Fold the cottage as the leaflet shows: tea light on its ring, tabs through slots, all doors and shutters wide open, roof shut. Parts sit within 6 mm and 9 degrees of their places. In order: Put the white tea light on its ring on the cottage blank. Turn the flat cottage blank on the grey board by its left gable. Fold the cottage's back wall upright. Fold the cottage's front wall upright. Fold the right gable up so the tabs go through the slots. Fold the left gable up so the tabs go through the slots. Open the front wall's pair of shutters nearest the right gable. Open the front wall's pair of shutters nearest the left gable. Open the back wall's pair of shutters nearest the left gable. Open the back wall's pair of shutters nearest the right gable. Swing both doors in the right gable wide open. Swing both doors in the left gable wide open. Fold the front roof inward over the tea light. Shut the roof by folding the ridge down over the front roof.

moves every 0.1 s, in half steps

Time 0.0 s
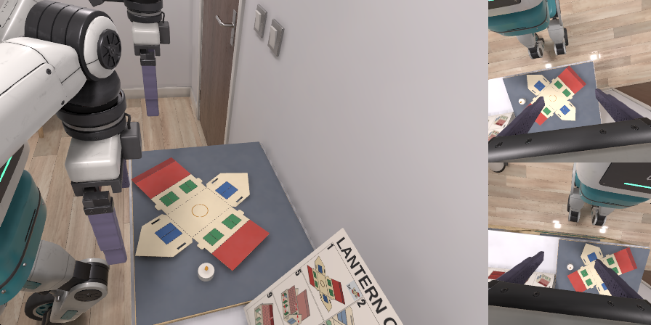C542 R467598319500600500476500597128e449544247 L460595403500600500476500597128e398542443

hold
R502502500500504500500 L500502500498494500500
R506506503502510498494 L498506500496484499500
R511514504507520497500 L494514499490468500500
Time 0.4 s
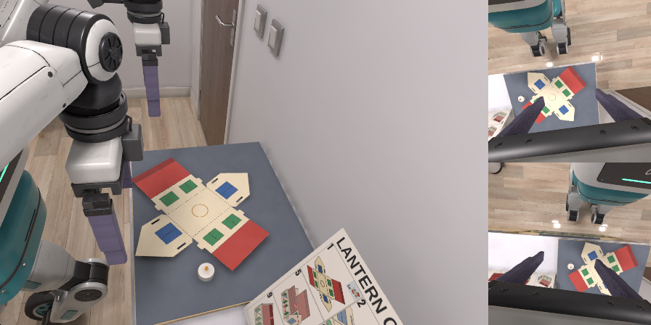C542 R468599319501600501481499598128e449544247 L460596403500600498468502595128e398542444

R515520505511532496489 L493520497486452501500
R521524508513540496500 L493524497484442501500
R524528511515546497495e493504482 L490526498481438503500e480526533
R524530511514548499500e491504482 L490526498480436507500e484538540
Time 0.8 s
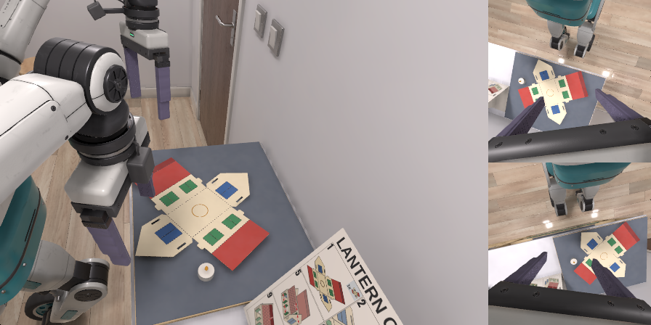C542 R473604321505599510512489599112e448546243 L458601402503599485430512571128e393546450

R524528511516548499495e493508480 L490526498480436508500e485538536
R527530509516548501500e495510481 L491524496480438510500
R525530509518548501495 L491524496479440512500e480532531
R524530511518546501500 L490526498479440514500e482538531
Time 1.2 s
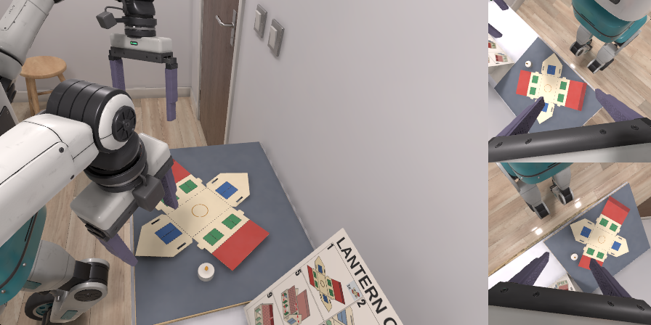C542 R478611323510597520547477586102e447547239 L456607401505596472405513529128e389553457

R524530511520546504495 L492528499479438516500
R524532511519546506500 L490528498478440518500e479538527
R525534509519546506495 L490528498480442521500e481542527
R525536509519546508500e506524481 L490530498479442525500
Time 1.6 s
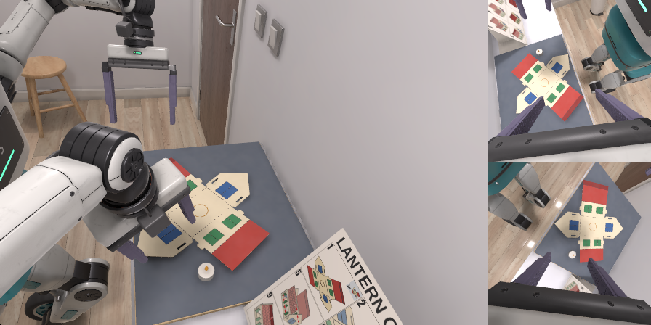C542 R483618325514594530574469560092e447550235 L454613401507591459401500483128e385562463

R525538509521546508495e510532479 L492532499477442524500
R525542509522546510500e510530481 L493534497477444526500
R524542511522544510495e509530483 L490534498476446528500e479550523
R524546511522544512500e515540483 L490538498478446530500e479558523
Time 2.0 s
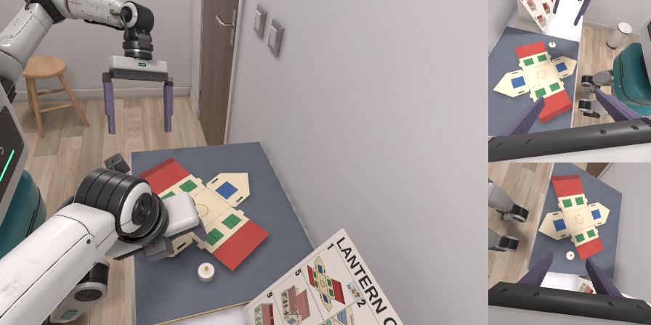C542 R488626327518590538590468531082e449557231 L452620401508585448416478450128e379571468

R525550509524544515495e518548481 L490542498478446532500
R525552509524542515500e516550481 L490544498477448534500e475546514
R525554509524542515495e515550483 L490546498475450536500e475552514
R524558511526542515500e515552485 L490548500475452536500e474548507
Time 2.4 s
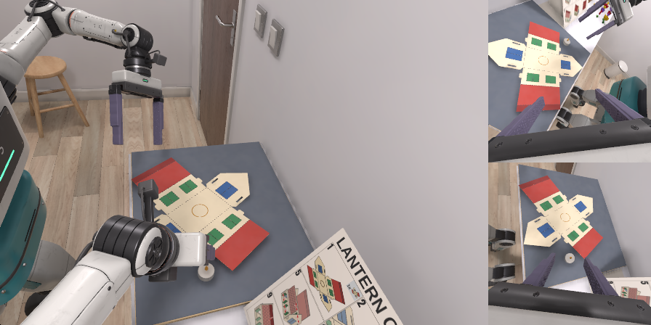C542 R494639330523584548597479491072e453567228 L450631400510576436455446429128e374582471

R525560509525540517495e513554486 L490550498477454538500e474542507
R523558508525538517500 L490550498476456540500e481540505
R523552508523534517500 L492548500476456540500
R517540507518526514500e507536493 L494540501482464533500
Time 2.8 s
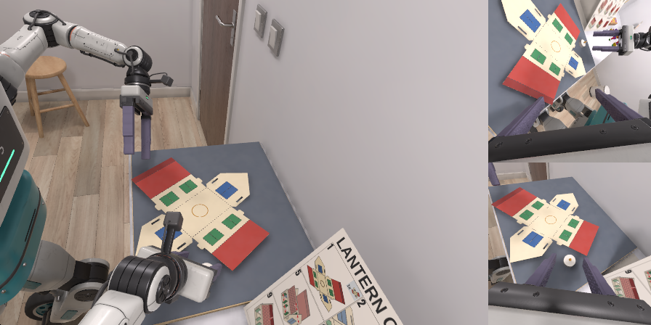C542 R499651332527578556593495463067e456577226 L448641400512567427499426433128e369590472

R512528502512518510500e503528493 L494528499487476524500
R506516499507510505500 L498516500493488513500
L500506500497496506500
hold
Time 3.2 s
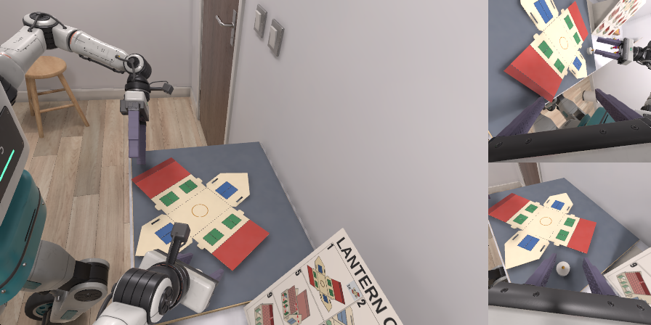C542 R500654332528577558590500457067e456581225 L448644400512564424511423437128e368592472

hold
hold
R485498491
R469498480500502500500
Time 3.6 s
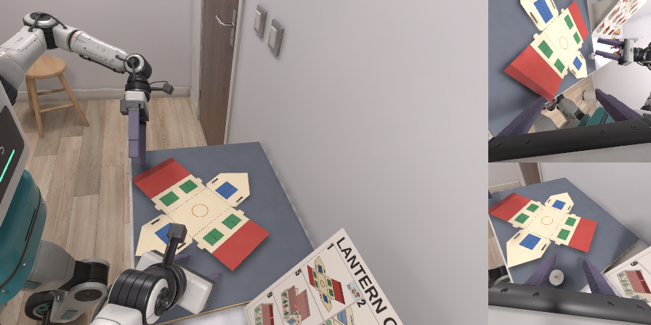C542 R498654330528577558590500457067e456581224 L448644400512564424511423437128e368592472

R464500473e468526464 L498498500
R466500475
R478500486
hold
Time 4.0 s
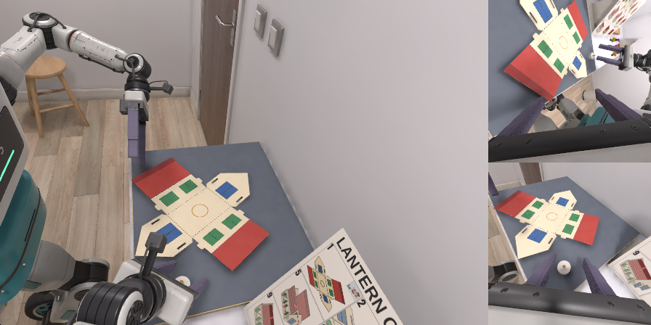C542 R492654326528576558590500456067e450585218 L447644400512564424510423437128e368592472

hold
hold
R496500497500492500500
R493500493498484500500
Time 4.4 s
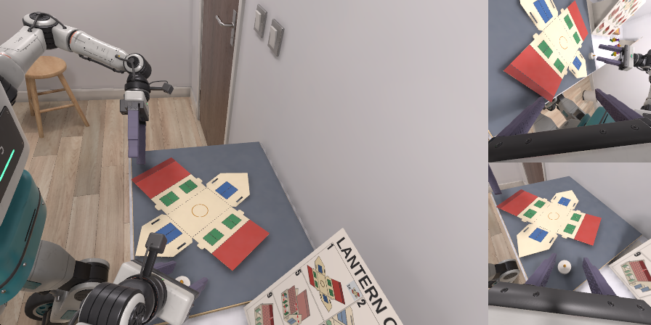C542 R492654326526577559592500460067e449585218 L447644400512564424510423437128e368592472

R488502488498476500500
R482500486500468500500
R486500489502472500500
R489500492502480500500
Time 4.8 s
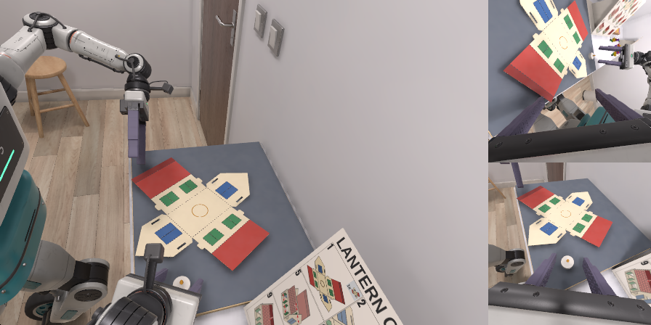C542 R489654323514576563598500479067e447587215 L447644400512564424510423437128e368592472

R494500497500490500500
hold
hold
hold
R501510504
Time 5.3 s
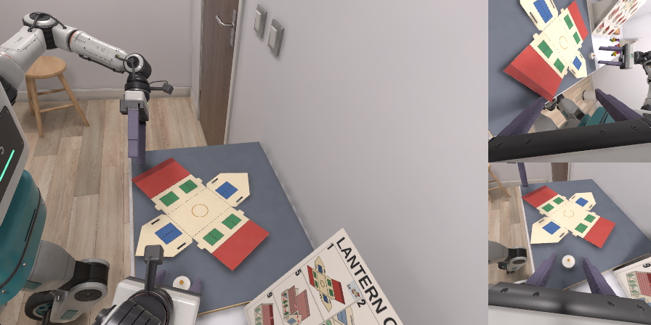C542 R488654323512577563598500481067e446588215 L447644400512564424510423437128e368592472

R500522508
R502536513
R503544515
R502540511
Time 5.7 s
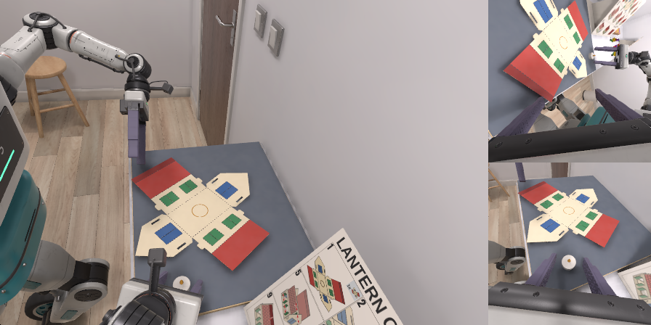C542 R489661326512577563598500481067e450589218 L447644400512564424510423436128e368592472

R501528506
R500512502500500500500
R500504500
hold
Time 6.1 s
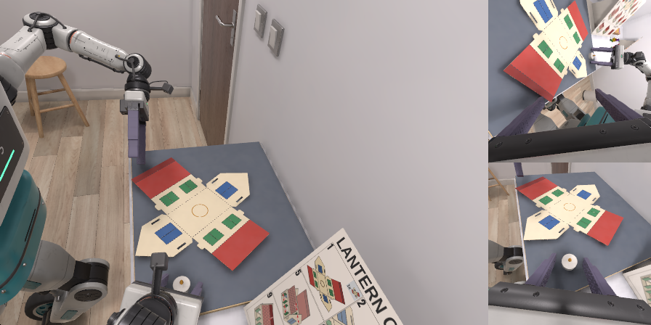C542 R489665326512577563598500481067e451590219 L447644400512564424510423436128e368592472

R500500500500500500466
hold
hold
hold
hold
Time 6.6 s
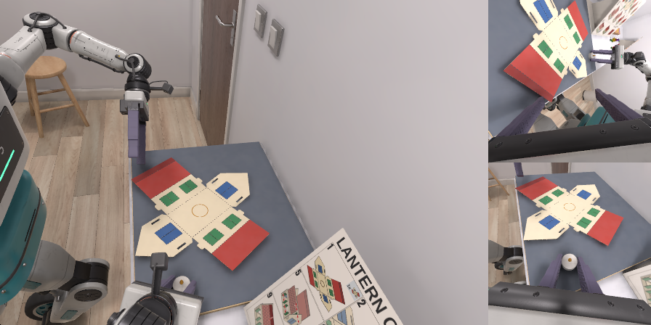C542 R489665326512577563598500481037e451590219 L447644400512564424510423437128e368592472

hold
hold
R500500500500500500495
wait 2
R500478500
R501458504e494480497
R503454529498508500500
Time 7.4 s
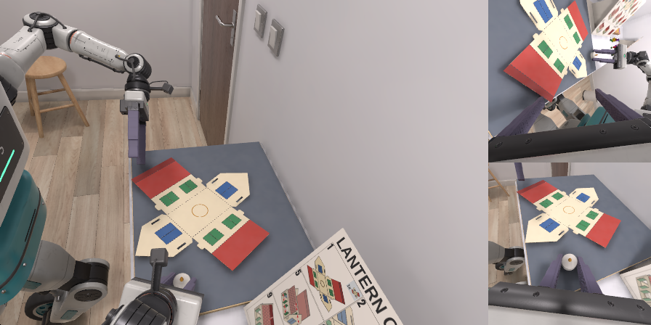C542 R489660327512577563598500481036e451588218 L447644400512564424510423437128e368592472

R505462558498516502500
R508474579498520502500
R508486587498524500500
R510496589498526500500
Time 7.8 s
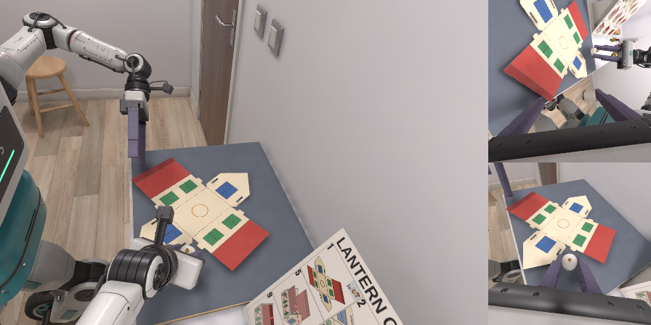C542 R490654342520578559595500468036e462579232 L447644400512564424510424436128e368592472

R509500591500526500500
R511502594502528500500e551494605
R509506591502528498500e544498604
R508508585502524498500
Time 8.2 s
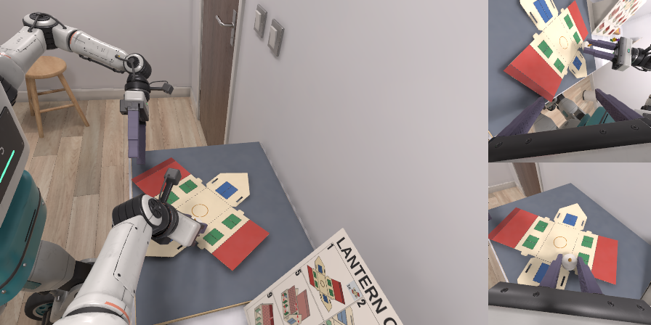C542 R492655362532578553586499450036e473577255 L447644400512564425510424436128e368592472

R508512577502522498500
R506518566504520499500
R505524558504518499500
R504526542502512498500e508520554
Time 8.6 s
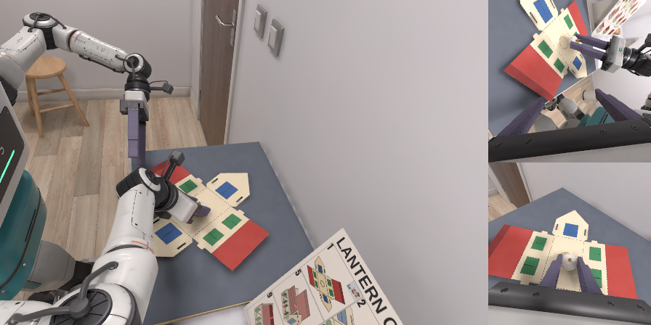C542 R494659377540577550578500437036e478582274 L447644400512564425510424436128e368592472

R503524525502506500500
R502514511
R500506502500502500500
hold
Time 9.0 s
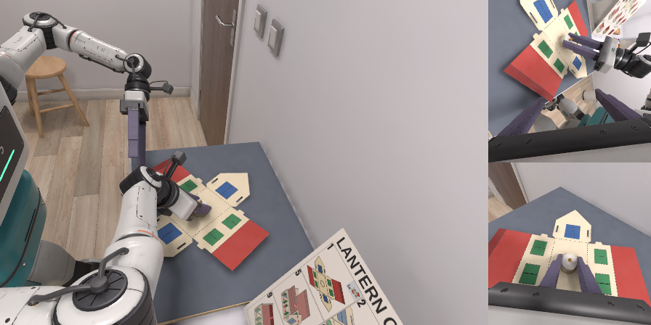C542 R494662381542577549576500435036e478585279 L447644400512564424510423436128e368592472

hold
R500508500
R500516498500500500516
hold
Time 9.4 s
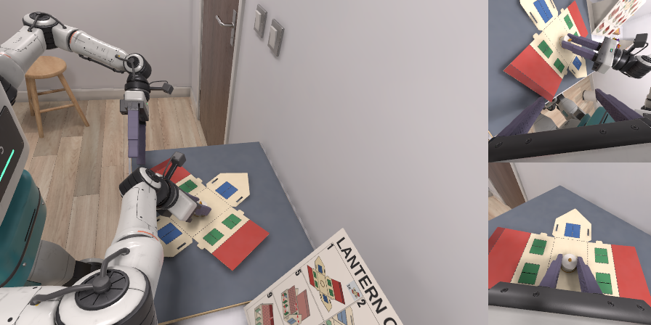C542 R494664381542577548576500435036e479586279 L447644400512564424510423437128e368592472

R500504498
hold
hold
hold
